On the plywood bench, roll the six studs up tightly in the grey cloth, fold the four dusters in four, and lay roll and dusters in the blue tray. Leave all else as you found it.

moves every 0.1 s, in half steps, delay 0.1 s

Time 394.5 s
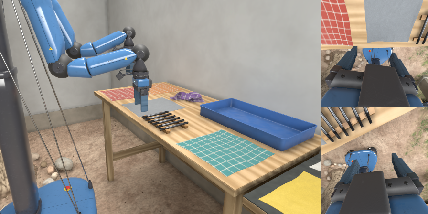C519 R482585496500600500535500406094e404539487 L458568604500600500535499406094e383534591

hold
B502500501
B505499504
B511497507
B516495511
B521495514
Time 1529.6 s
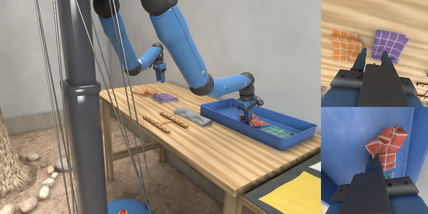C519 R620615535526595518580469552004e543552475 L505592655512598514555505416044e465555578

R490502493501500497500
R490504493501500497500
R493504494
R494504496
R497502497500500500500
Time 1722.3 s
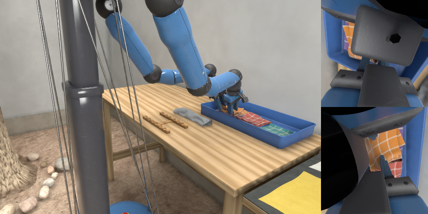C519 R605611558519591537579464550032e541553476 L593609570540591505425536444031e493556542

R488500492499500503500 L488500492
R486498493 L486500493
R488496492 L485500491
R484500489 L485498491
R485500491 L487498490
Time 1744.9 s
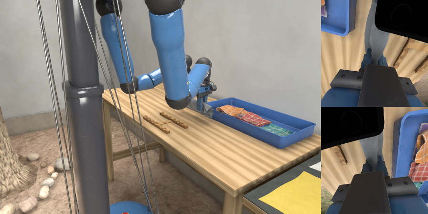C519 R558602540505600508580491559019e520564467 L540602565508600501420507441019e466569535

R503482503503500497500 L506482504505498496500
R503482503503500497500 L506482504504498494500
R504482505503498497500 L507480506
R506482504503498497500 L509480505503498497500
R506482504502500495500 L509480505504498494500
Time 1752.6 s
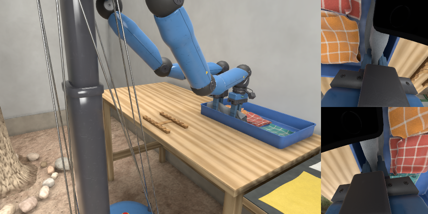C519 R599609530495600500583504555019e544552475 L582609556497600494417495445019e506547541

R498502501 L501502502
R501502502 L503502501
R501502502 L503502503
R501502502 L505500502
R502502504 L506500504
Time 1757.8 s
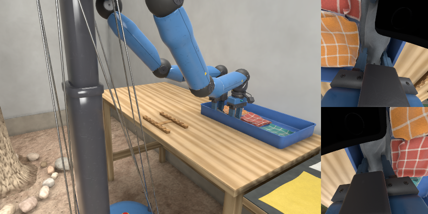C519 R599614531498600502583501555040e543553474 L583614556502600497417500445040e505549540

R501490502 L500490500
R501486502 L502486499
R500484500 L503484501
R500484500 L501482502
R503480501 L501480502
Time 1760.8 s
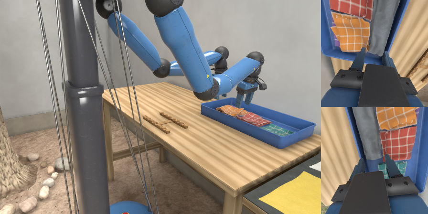C519 R606591525495598521584493554058e547555467 L585591558508600501417507444049e505549540

R516502471516500511500
R516502471516500511504
R516502471517500510500
R516502471517500510500
R516502471516500511500
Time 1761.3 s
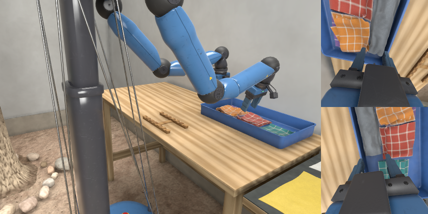C519 R610592517485592536584493554062e550556460 L585591558508600501417507444049e505549540

R516500471516500511504
R514500472515498509500
R513502475513498510500
R512502477513500510500
R512502477512500508503
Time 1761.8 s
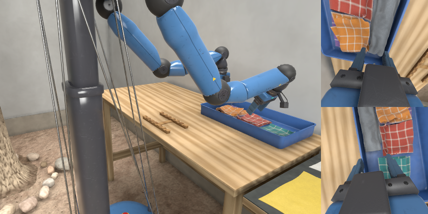C519 R614593509476584548584493554066e554555454 L585591558508600501417507444049e505549540

R511500480511500506500
R508500483509500505500
R507500486506500504500
R506500489506500504500
hold
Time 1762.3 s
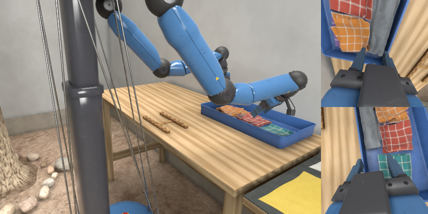C519 R617593504471578556585493553069e557553450 L585591558508600501417507444049e505549540

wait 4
R498500501
hold
hold
hold
R496500506497500499500
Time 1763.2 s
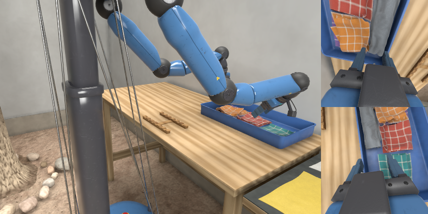C519 R617593504471576557585493553069e557553450 L585591558508600501417507444049e505549540

R492500512495500498497 L500500500
R489500516489500496500 L500502500
R488500518489500494500 L498504501500500500497
R486502523487500495500 L497504499498500501500
R485504526486500493494 L497504499
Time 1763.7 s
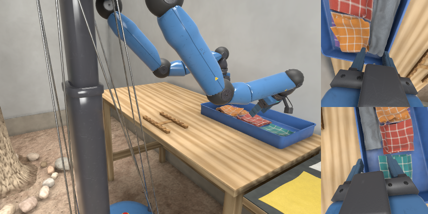C519 R615593507473581552584494553066e555554452 L585591558508600501417507444049e505549540

R483504527485498491500 L499506498
R483504527484498494497 L499506498499500503500
R483504527484500494500 L497506499
R485504526484500494500 L498506501
R484504524484500494500 L498508501499500503500
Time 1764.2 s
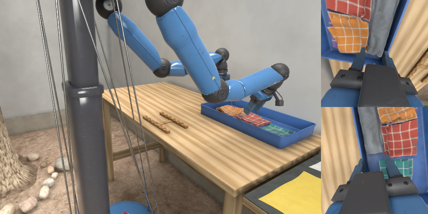C519 R611595514478589540584496554057e552555458 L585593557506600500417505444047e505548540

R485504522486500493496 L499508498
R485506520488500492500 L499508498
R486506519489500494500 L497508499498500501500
R487508521487500495500 L498510501
R485510522486500493496 L500512500499500503500
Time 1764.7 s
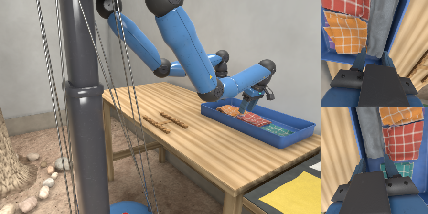C519 R607596520484595527584498555053e549555463 L585595557504600499417503444046e505548540

R485510522486498493500 L499512498
R485512522487498495500 L499512498499500503500
R487512521487500495500 L497516499497500503500
R486512519489500494500 L497516499
R488514516489500494500 L497516499499500503500
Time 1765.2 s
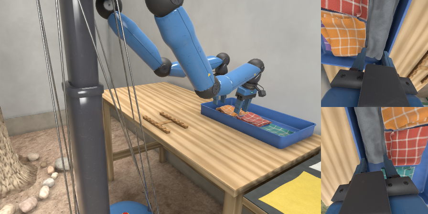C519 R603600526489598514583501555049e547553469 L585599557502600497417500444046e506547541

R488514516489500494497 L497516499
R489514514489500496500 L499514498498500501500
R491514510492500497500 L497514499498500501500
R495512509495500498500 L498514501499500503500
R496512506495500498500 L499514498
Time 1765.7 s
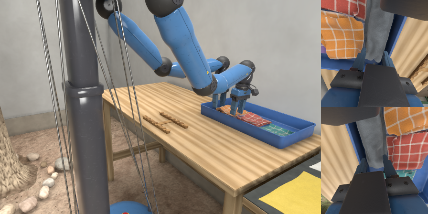C519 R600603530493600505583503555046e546552474 L584603557500600496417498444046e506547541

R497512503 L499514498
R498512501 L499514498498500501500
R497514499498500501500 L499514498
R497514499 L497512499
R498512501 L497514499
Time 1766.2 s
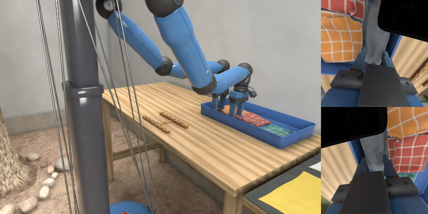C519 R600608531494600501583504555046e546551475 L584608557499600495417496444046e507546541

R498514501 L500514500
R497514499498500501500 L500512500499500503500
R497512499 L499512498
R498510501 L499512498
R500510500 L497510499
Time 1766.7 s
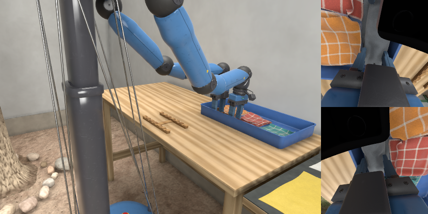C519 R599611531493600500583505555046e546551476 L584612556497600494417495444046e508546541

R499508498 L498508501500500500497
R499508498 L498508501500500500508
R500508500 L500506500
R500506500 L500506500
hold
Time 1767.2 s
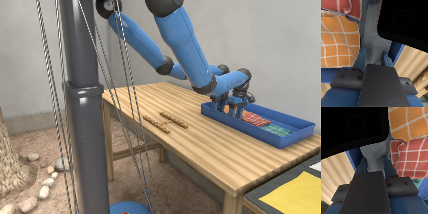C519 R599614531493600500583505555046e546551476 L583614556497600494417495444044e508546541

hold
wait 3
R500500500
L500502500
R500502500 L500504500
hold
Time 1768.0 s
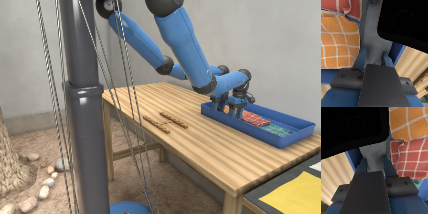C519 R599615531493600500583505555046e546551476 L584615556497600494417495444045e508545541

R500502500 L499502498
R500502500 L499504498
hold
hold
R500500500500500500493 L498504501500500500495
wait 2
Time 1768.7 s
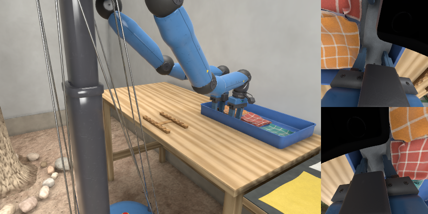C519 R599615531494600500583505555046e546551476 L584615556497600494417495444045e508545541

hold
hold
hold
R500502500500500500497 L497504499500500500496
R497502499
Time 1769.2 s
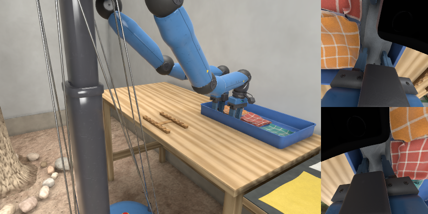C519 R599615531494600500583505555036e546551476 L584615556497600494417495444036e508545541

hold
hold
R500502500500500500495 L497504499500500500495
hold
hold
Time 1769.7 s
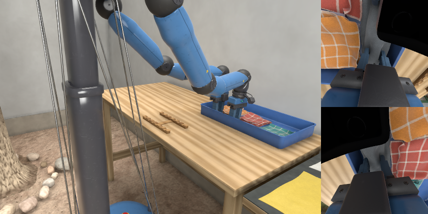C519 R599615532494600501583505555033e546551476 L584615556498600495417495444032e508546541

R499504498498500501495 L497506497498500501496
hold
R497506499
R497506499 L497506499
hold
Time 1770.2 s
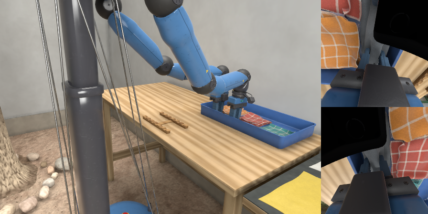C519 R599615531494600500583505555029e546551476 L583615556498600494417495444029e508546541

hold
R500500500500500500500 L500500500500500500500
hold
hold
hold
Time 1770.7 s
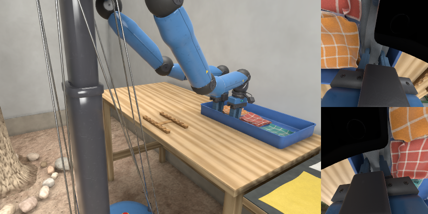C519 R599615531495600500583504555028e545552476 L583615556498600495417495445028e507546541

hold
hold
R500502500 L500504500
R500504500500500500495 L500504500500500500495
R500506500 L499506498
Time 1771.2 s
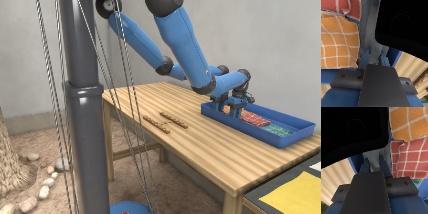C519 R599615531495600500583504555028e545551476 L583615556498600495417495445028e508546541

L497508499500500500494
hold
L500508500498498501507
hold
R499506498499500503490 L498508501498498501490
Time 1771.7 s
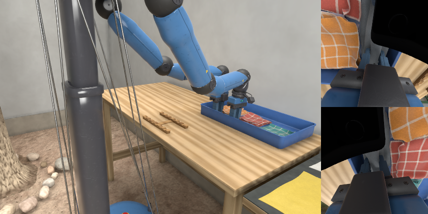C519 R599615531495600500583504555027e545551476 L583615556498600495417496445027e507546541

L497508499
hold
L497510499499500503500
hold
R499508498500500500500 L497510499501500502504
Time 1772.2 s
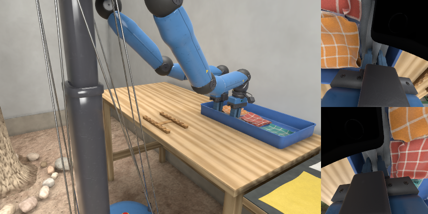C519 R599615531494600500583505555019e546551476 L583615556498600494417496445017e507546541

hold
R497508499498500501503
L500508500498500501500
R500508500
R500508500501500502500
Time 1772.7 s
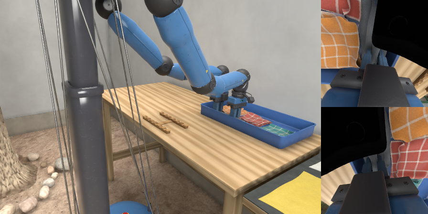C519 R599615531495600500583504555021e545551476 L583615556498600495417496444021e508546541

R499506498501500502497 L497508499
hold
hold
R500502500500500500500 L501502502500500500500
hold
